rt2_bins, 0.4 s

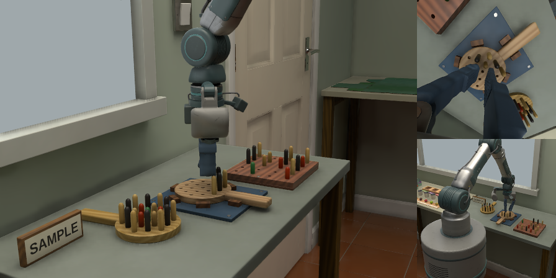R 618 -74 885, 0 1 -100, -43 90 1, 16. Base. Camera 235 839 1200, 37 -90 -25, -93 -38 -2

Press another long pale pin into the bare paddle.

0 126 81 140 127 128 110 209 128 128 128
